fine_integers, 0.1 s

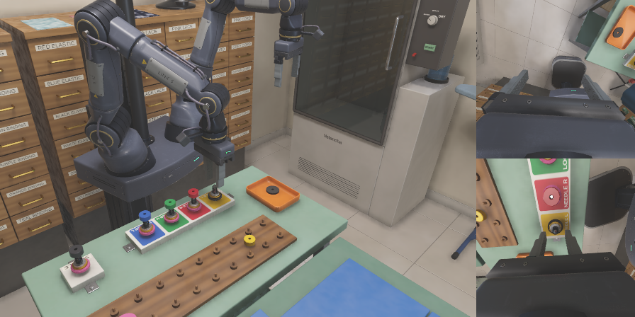R 438 -179 85, 0 0 -100, -96 26 0, 37. L 443 214 259, 0 0 -100, 0 -100 0, 110. Base. Camera 928 -832 624, -46 73 -50, 84 54 1
43801,-17910,8499,19027,-24948,-44,3719,44268,21354,25946,-31403,-1,35,11000,0,0,0

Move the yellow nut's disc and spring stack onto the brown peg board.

43830,-17967,7978,19022,-24951,-50,3719,44260,21347,25950,-31392,0,19,11000,4,1,1
